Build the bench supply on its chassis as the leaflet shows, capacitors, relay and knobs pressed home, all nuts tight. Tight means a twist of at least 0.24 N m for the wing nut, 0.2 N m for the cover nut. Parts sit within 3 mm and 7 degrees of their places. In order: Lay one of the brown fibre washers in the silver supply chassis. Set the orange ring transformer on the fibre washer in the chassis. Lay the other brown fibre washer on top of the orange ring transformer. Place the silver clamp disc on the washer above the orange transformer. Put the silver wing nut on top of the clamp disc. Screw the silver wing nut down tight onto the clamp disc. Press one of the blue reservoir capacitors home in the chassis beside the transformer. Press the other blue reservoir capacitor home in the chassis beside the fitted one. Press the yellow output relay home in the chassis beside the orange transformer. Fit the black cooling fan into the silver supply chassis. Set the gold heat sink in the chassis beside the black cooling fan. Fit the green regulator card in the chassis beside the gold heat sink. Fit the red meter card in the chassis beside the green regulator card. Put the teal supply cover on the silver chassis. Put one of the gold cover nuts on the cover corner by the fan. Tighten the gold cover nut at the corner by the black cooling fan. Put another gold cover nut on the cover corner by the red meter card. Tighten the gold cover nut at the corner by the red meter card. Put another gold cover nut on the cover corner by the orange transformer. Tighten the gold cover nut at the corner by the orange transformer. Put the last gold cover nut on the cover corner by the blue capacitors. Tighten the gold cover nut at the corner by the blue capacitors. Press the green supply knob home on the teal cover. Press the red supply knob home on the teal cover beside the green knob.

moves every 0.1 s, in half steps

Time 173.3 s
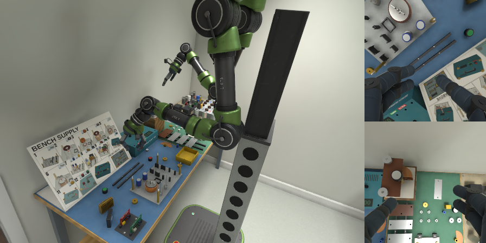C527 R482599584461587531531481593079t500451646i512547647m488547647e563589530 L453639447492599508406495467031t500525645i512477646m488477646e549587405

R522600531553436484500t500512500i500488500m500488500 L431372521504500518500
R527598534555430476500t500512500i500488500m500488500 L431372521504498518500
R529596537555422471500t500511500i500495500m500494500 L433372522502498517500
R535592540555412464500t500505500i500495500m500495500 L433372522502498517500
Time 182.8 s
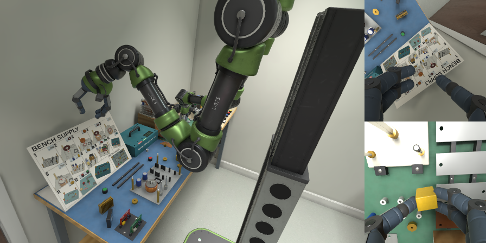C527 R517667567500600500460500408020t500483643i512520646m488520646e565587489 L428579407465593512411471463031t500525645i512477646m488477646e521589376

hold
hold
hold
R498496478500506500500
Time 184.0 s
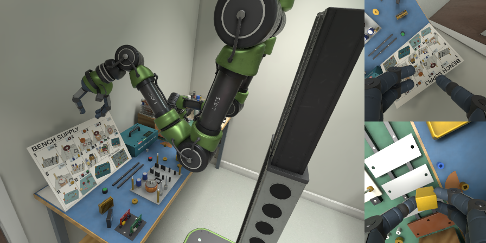C527 R508664532498600502425500434020t500483643i512520646m488520646e569589477 L429579407465593512411471463031t500525645i512477646m488477646e521589376

R469488356499550502500
R468492358499548506500
R468500358497546510500
R470508359496542516500
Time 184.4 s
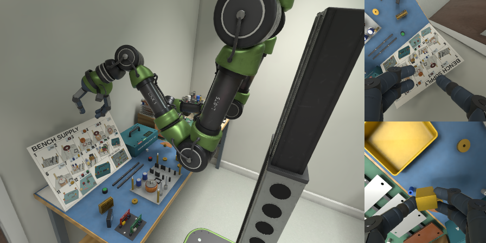C527 R503663510495600503410497456020t500483643i512520646m488520646e570590473 L428579407465593512411471463031t500525645i512477646m488477646e521589376

R469516360494540522500t500530484i500470485
R468518358493542524500
R466518357493546524500
R466514352491550520500
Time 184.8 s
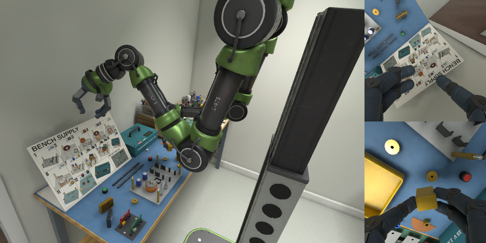C527 R497665490485599504404486475020t500482643i512520645m488520645e573590470 L429579407465593512411471463031t500525645i512477646m488477646e521589376

R466510350489552515500
R464506349489554507500
R465500347488556500500
R467492348490554494500
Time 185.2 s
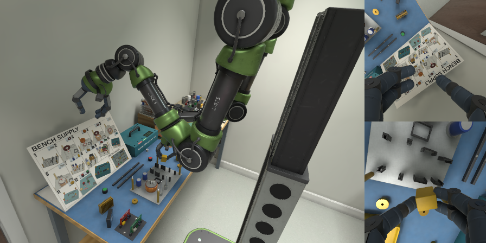C527 R491667464481598506402481508020t500482643i512520645m488520645e569590468 L428579407465593512411471463031t500525645i512477646m488477646e521589376

R466490352491554488500
R473500370492554482500
R479518394493552480500
R489534430493546484500
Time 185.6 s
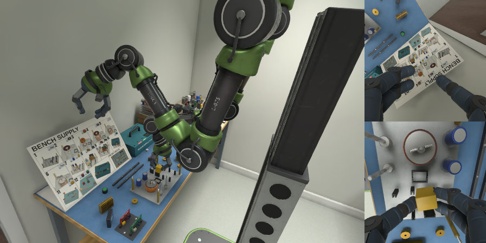C527 R486668444492599507408490537020t500482643i512520645m488520645e558587463 L428579406465593512411471463031t500525645i512477646m488477646e521589376

R494542462495536493500
R499532486497524498500
R500518496
hold
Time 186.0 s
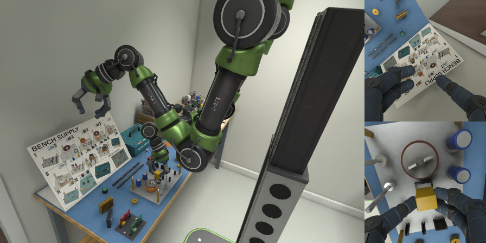C527 R486673440495600506413493549020t500482643i512520645m488520645e553585462 L428579407465593512411471463031t500525645i512477646m488477646e521589376

Rt500530485m500470485
hold
hold
hold
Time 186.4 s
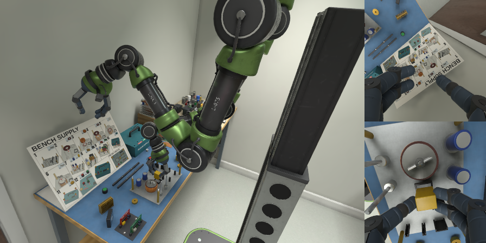C527 R486673440495600506413493549020t500482644i512520645m488520645e553585462 L428579406465593512411471463031t500525645i512477646m488477646e521589376

hold
R503500502
R502500504
hold
hold
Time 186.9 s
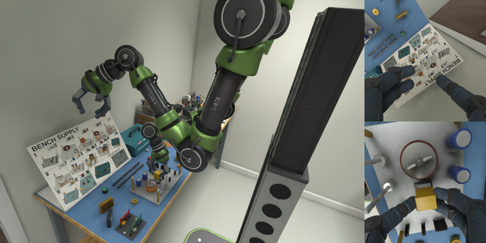C527 R486673441495600506413493549020t500482644i512520645m488519645e553585462 L428579406465593512411471463031t500525645i512477646m488477646e521589376

hold
R504508500498500499500
R504518500497498498500
R504520500
R502518501
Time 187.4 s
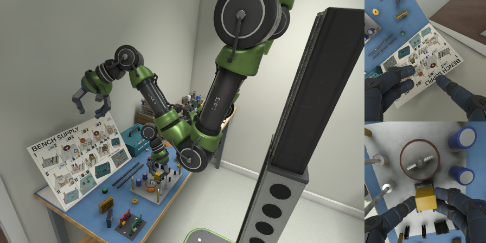C527 R486675441496600505413494549020t500482644i512520645m488519645e552585462 L428579406465593512411471463031t500525645i512477646m488477646e521589376

R502514501
R502510501
R502506501
hold
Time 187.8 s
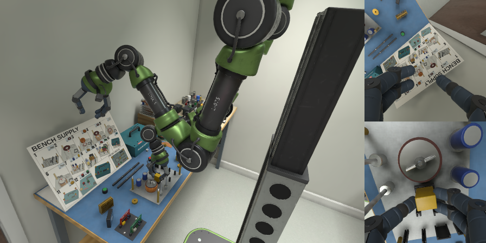C527 R486677441496600504413494548020t500482644i512520645m488519645e550584462 L428579407465593512411471463031t500525645i512477646m488477646e521589376

hold
hold
R503506499
R503510499
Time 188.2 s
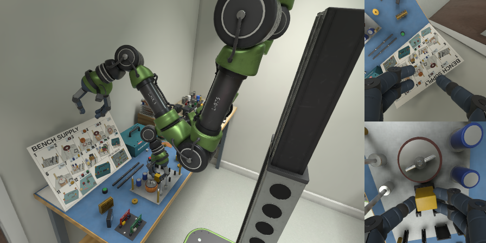C527 R486677441496600504413494548020t500482644i512520645m488519645e550584462 L428579406465593512411471463031t500525645i512477646m488477646e521589376

R503514499
R503518499
R503524499
R503528499t500534480i500473489m500473488
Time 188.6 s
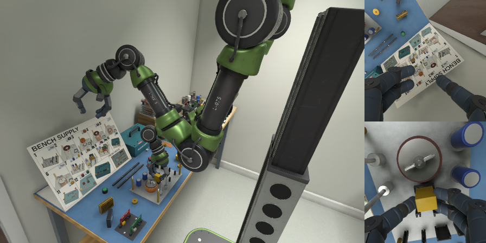C527 R486678441496600504413494549020t500482644i512520645m488520645e549584462 L429578407465593512411471463031t500525645i512477646m488477646e521589376

R503530499
R502532497
R502532497500500500500
hold
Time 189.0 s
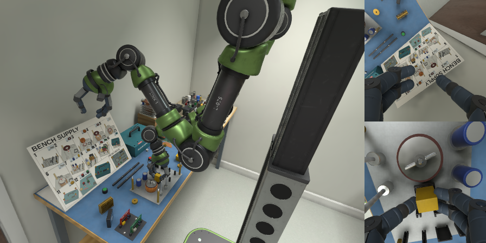C527 R486678441495600504413494549020t500484642i512521644m488521645e549584462 L429578407465593512412471463031t500525645i512477646m488477646e521589376

hold
hold
hold
R498520495
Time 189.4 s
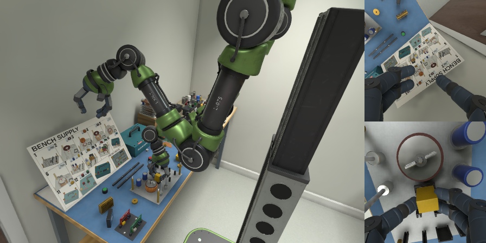C527 R487679441495600504413493549020t500484642i512521644m488521645e550584462 L429578407465593512412471463031t500525645i512477646m488477646e521589376

R498512495
R498504495
R498500496
R498496496
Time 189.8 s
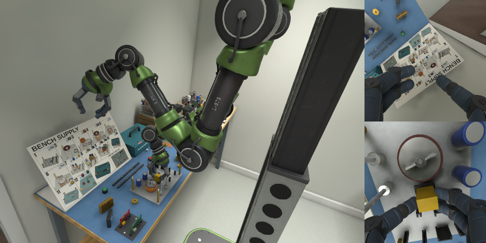C527 R486678441495600504413494549020t500484642i512521645m488521645e551585462 L429579407465593512411471463031t500525645i512477646m488477646e521589376

R499496497
hold
R501498498
hold
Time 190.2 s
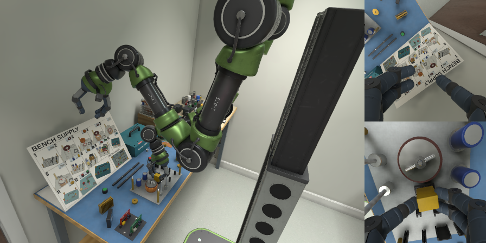C527 R486678441496600504413494549020t500484642i512521646m488521646e551585462 L428579406465593512411471463031t500525645i512477646m488477646e521589376

hold
Rt500527486i500474489m500475490
R503502499t500522491i500479492m500479493
R503506499
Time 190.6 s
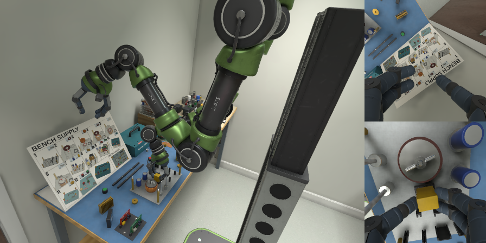C527 R486678441496600504413494549021t500484642i512522646m488521646e550584462 L428579406465593512411471463031t500525645i512477646m488477646e521589376

R503510499
Rt500526487i500476491m500476491
Rt500530483i500474489m500474489
Rt500533481i500471488m500471488
